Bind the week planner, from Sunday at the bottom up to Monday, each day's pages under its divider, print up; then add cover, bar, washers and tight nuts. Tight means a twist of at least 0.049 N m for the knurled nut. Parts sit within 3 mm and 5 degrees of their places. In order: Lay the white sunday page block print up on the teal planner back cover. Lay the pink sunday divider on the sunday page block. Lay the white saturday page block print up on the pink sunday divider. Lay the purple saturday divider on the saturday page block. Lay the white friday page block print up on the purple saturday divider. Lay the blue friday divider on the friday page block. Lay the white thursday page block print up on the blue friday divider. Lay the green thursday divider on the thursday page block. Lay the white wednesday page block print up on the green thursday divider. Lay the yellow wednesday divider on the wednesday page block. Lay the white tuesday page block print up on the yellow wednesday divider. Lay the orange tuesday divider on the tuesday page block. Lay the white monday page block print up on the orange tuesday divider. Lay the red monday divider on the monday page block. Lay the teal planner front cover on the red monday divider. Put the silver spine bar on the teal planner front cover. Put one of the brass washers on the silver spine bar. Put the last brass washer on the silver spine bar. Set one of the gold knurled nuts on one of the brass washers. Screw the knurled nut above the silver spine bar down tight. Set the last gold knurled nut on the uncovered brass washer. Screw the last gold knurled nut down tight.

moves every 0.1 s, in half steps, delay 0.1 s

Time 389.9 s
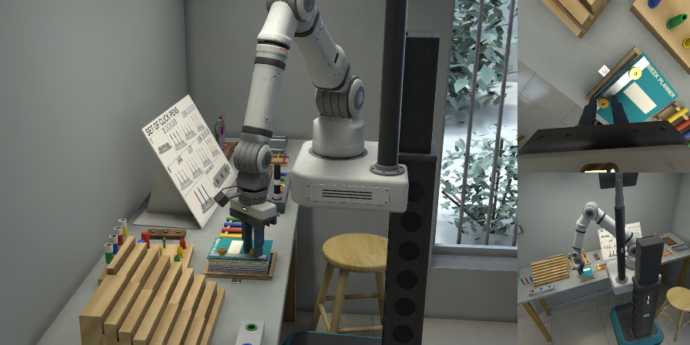C519 R498675616500600500426500567026e521534653

R500500500500388500500
R500500500500388500500
R500500500500388500500
R500500500500388500500
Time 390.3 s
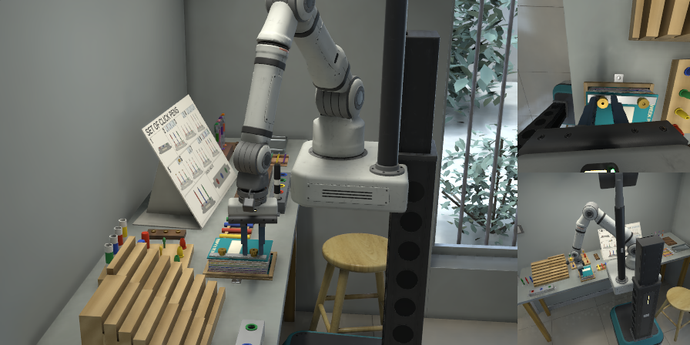C519 R498675615500600500400500490026e521534652

R500498500500388500500
R500500500500388500500
R500500500500388500500
R500500500500388500500
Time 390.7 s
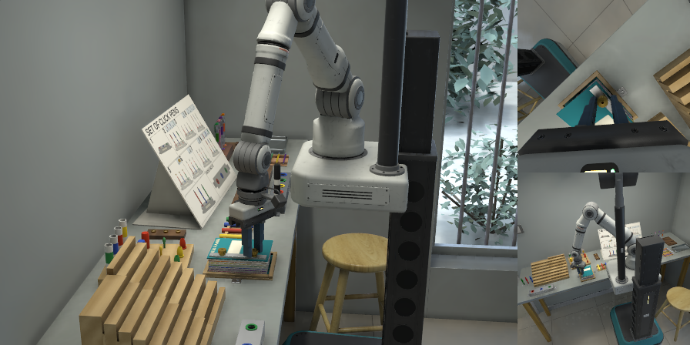C519 R498676615500600500440500420026e521534652

R500498500500388500500
R500500500500388500500
R500500500500386500500
R500500500500386500500
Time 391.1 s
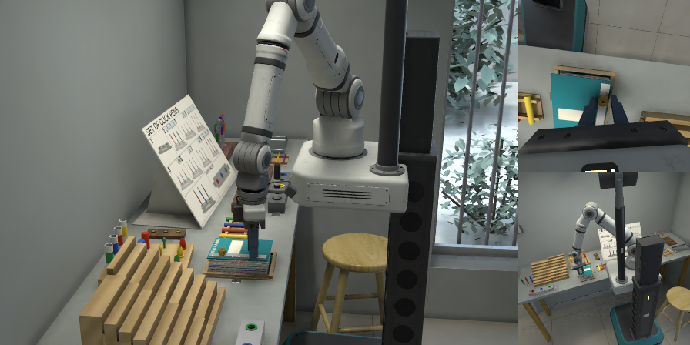C519 R498675615500600500519500402026e521534652

R500498500500396500500
R500500500500434500500
R500500500
hold
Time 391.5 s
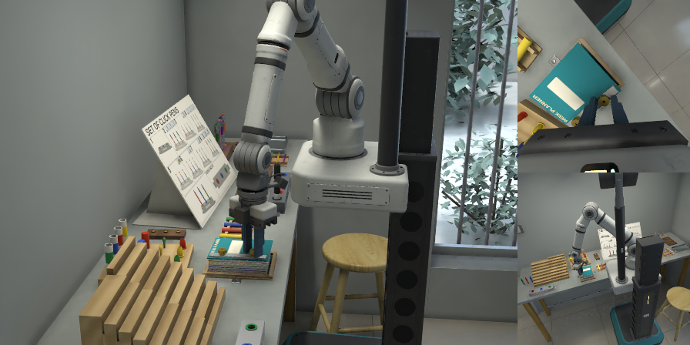C519 R498675615500600500572500431026e521534652

R500500500500500500475
hold
hold
hold
hold
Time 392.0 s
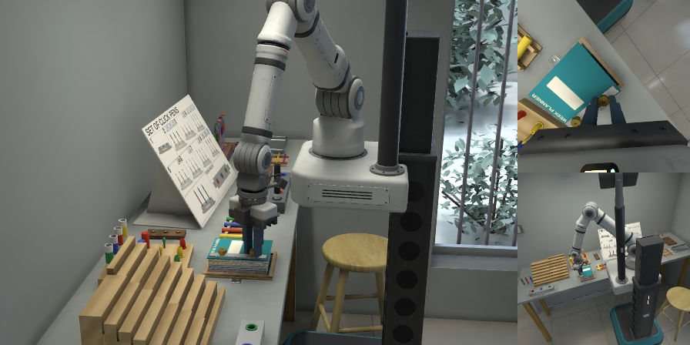C519 R498676615500600500572500431020e521534652

hold
R500498502500508500500
R500498502498544500500
R500498500498582500500
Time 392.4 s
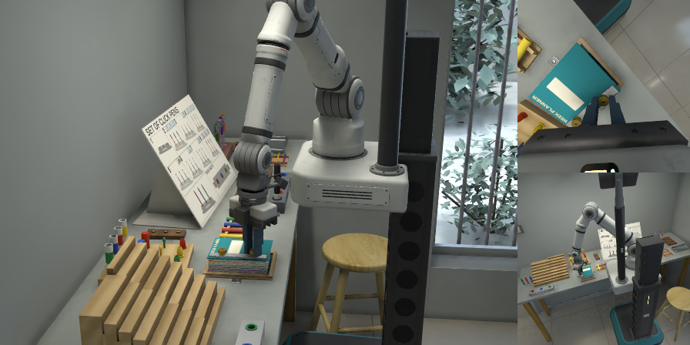C519 R498676615500600500568500426019e521534652

R500498500500600500500
R500498500500604500500
R500498500500606500500
R500498500500606500500
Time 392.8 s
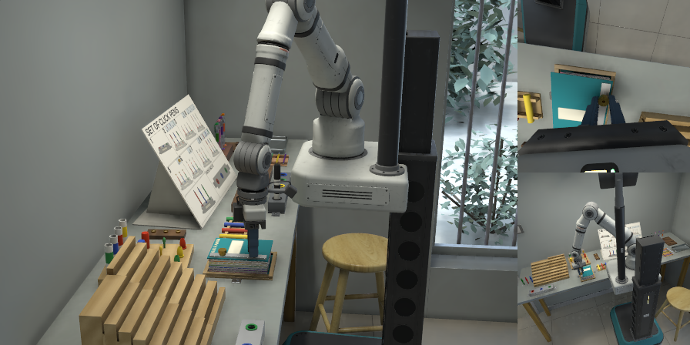C519 R498676616500600500501500400019e521534652

R502498498500604500500
R502498498498604500500
R499498496498604500500
R499498496498606500500
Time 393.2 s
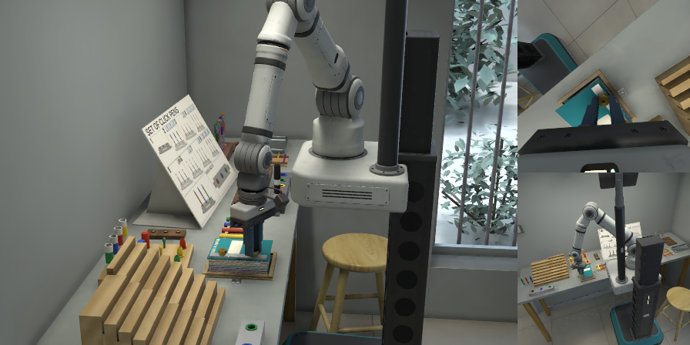C519 R499676616500600501430500428019e521534652

R499498496498606500500
R499500494498604500500
R497498495498604500500
R497498495498606500500
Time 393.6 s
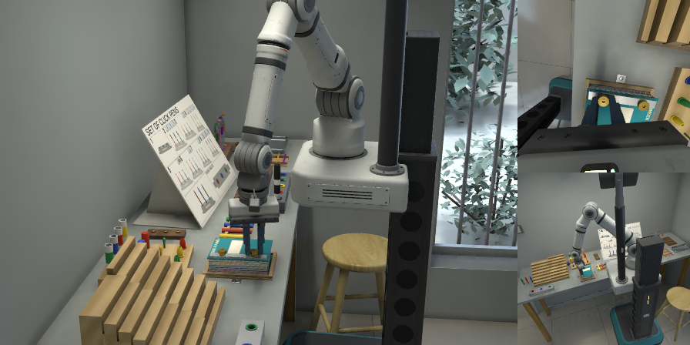C519 R499676616501600501400501498019e521534652

R495500495498606502500
R495500495498604502500
R495500495498604500500
R495500497498606500500
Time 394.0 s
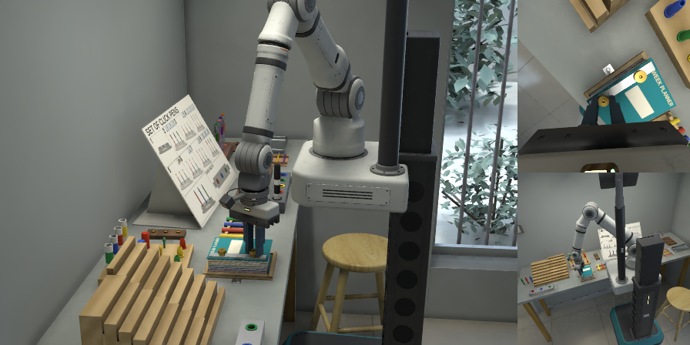C519 R499676616500600501427500569019e521534652

R493500497498606502500
R493500497498604502500
R494500499498604500500
R494500499500606500500
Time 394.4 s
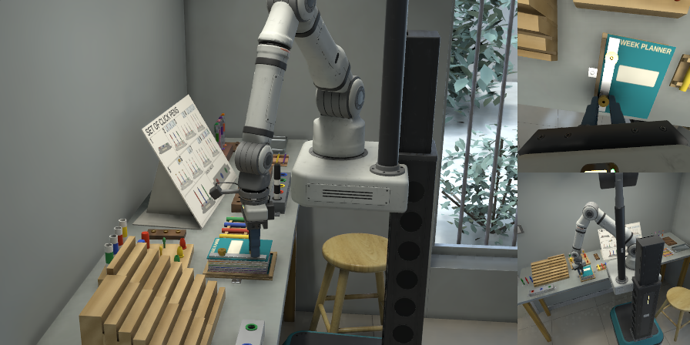C519 R499676616500600500497500600019e521534652

R494500499500606502500
R494500499500606502500
R494500499500604502500
R494500501500604502500
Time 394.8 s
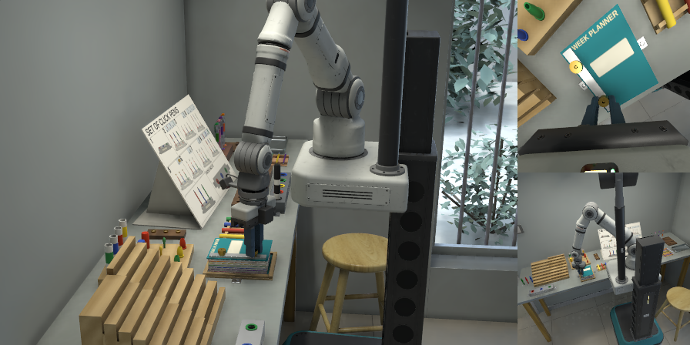C519 R499676615501600500568499573019e521534652

R496500501498604502500
R496500501498606502500
R496500501500606500500
R496500501500598500500
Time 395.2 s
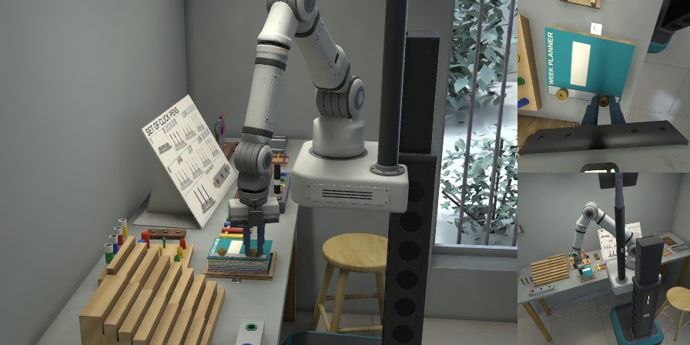C519 R499676615500600500600500504019e521534652

R497498503500562500500
hold
hold
R498500502500500502500
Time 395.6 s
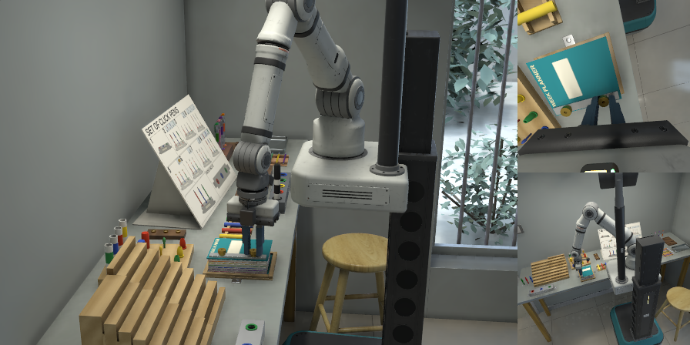C519 R499676615501600500594499467019e520534653

hold
hold
R498498500500498500510
R498498500500498500508
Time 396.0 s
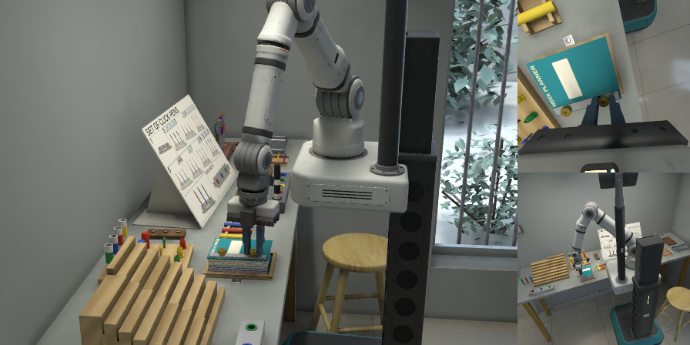C519 R499676615500600500594500467019e521534652

hold
hold
R500500502500492500500
R500500502500456500500
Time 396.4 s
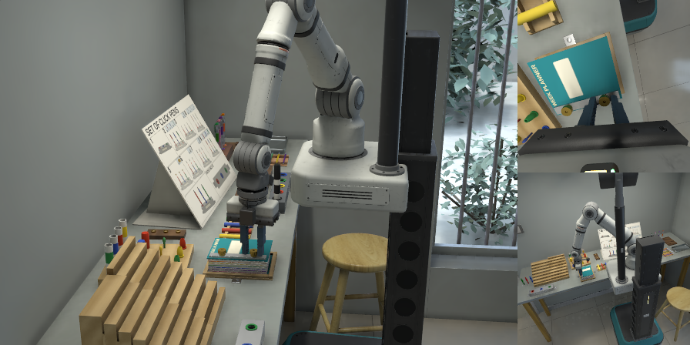C519 R498675615500600500595500468027e521534653

R500500500500418500500
R500500500500398500500
R500500500500396500500
R500500500500396502500
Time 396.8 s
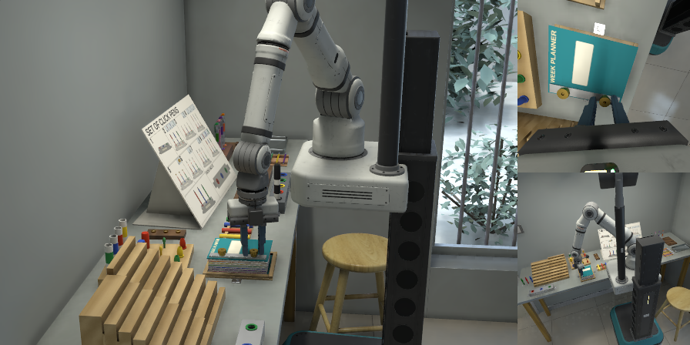C519 R499676615500600500596500527027e520534653

R500500500500394500500
R500500500500394500500
R500500500500396500500
R500500502500396500500
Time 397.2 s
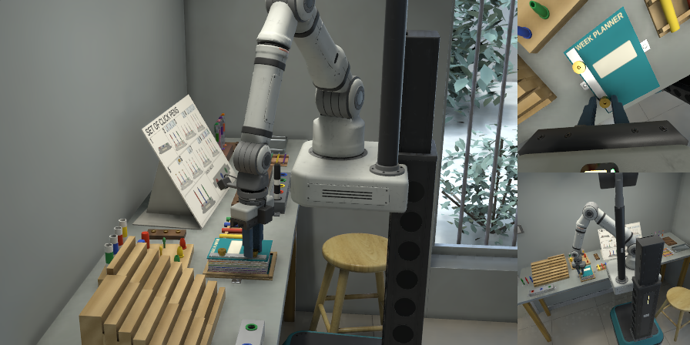C519 R498676615500600500550500587027e520534652

R500500500500394500500
R500498500500394500500
R500498500500396500500
R500500500500396500500
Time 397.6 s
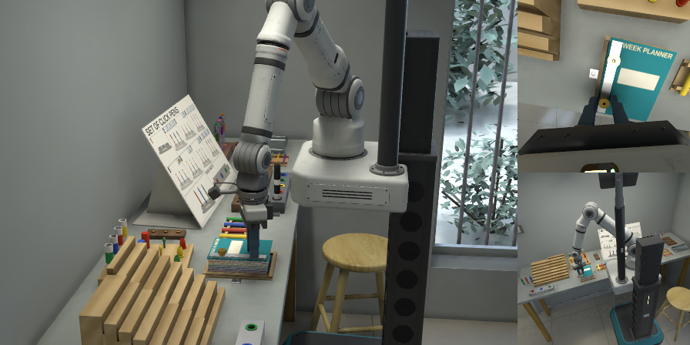C519 R498675615500600500474500597027e520534652

R500500500500394500500
R500500500500394500500
R500500500500396502500
R500500500500396502500
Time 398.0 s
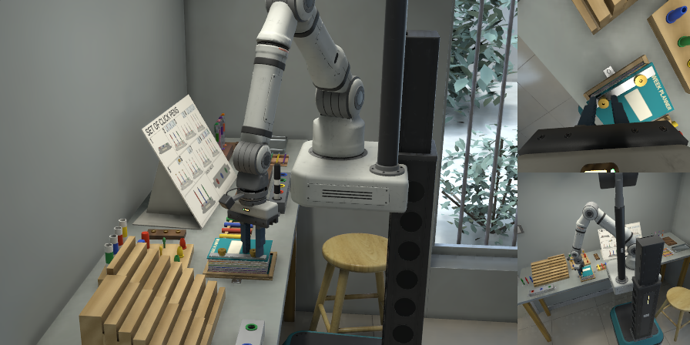C519 R498676615500600500414500550027e520534653

R500500500500394500500
R500500500500394500500
R500500500500396500500
R500500502500396500500
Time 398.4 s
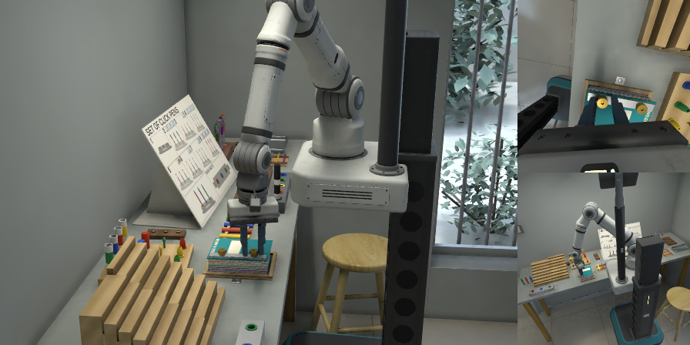C519 R498676615500600500403500475027e520534652

R500498500500394500500
R500498500500394500500
R500500500500396500500
R500500500500396502500
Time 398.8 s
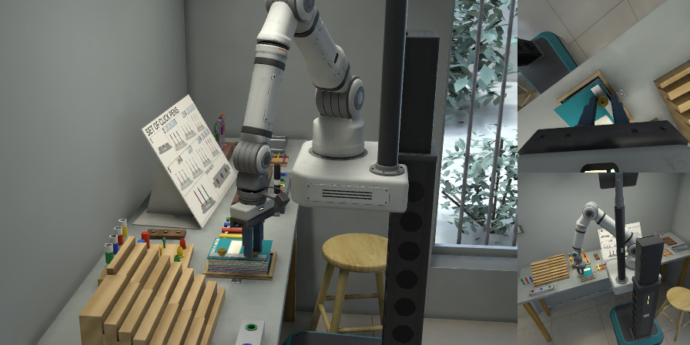C519 R499676615500600500449500414027e520534653

R500500500500394502500
R500500500500394500500
R500500500500396500500
R500500500500396500500
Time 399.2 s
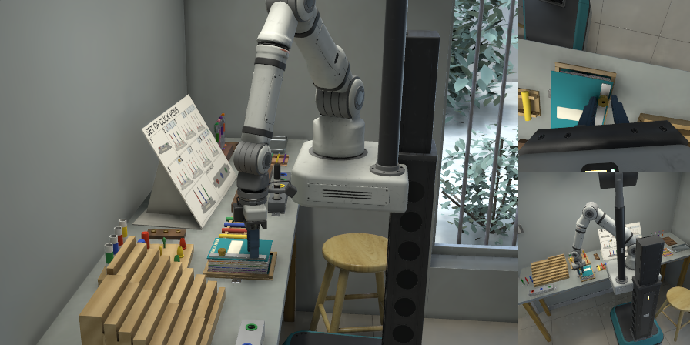C519 R498676615500600500524500403027e521534652

R500498500500402500500
R500500500500438500500
R500500500500478500500
hold
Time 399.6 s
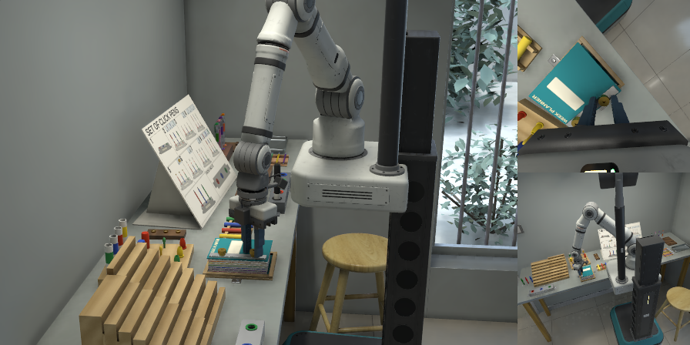C519 R498676615500600500572500431027e521534652

R500498500500500500474
hold
hold
hold
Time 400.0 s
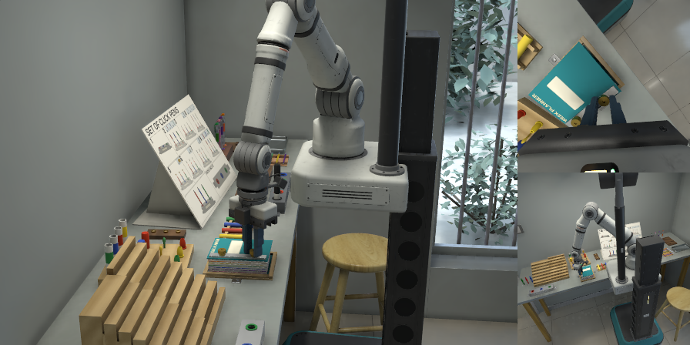C519 R499675615500600500573500431020e521534652

hold
hold
R500500502500508500500
R500500502500544500500
R500500502500582500500
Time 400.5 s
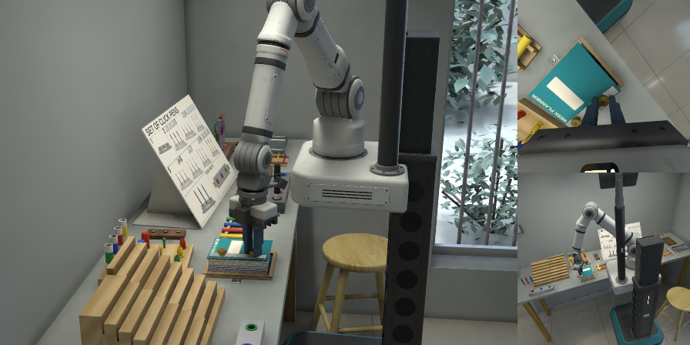C519 R499675615500600500571500430019e521534652

R500500502500600500500
R500500500500604500500
R500500500500604500500
R500500500500604500500
